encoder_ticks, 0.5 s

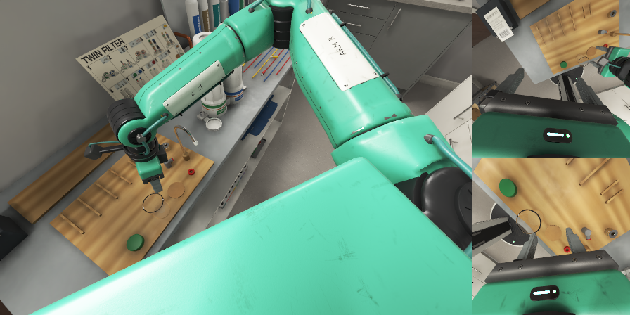R joints 103 11 -108 113 -86 62 7, 424 81 126, 0 17 -99, 100 6 1, 60. L joints -10 129 33 123 132 -84 46, 403 299 384, 0 0 -100, 0 -100 0, 110. Torso joints 667. Base. Head -25 57. Camera 118 -29 585, 49 -24 -84, -43 -90 0
3217,2170,824,3333,1074,2749,2123,60,1934,3515,2428,3450,3553,1095,2573,110,667,0,0,2048,1758,2693

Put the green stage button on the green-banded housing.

3194,1984,836,3291,1048,2739,2186,60,1935,3516,2430,3449,3554,1094,2573,110,666,0,0,2048,1759,2692
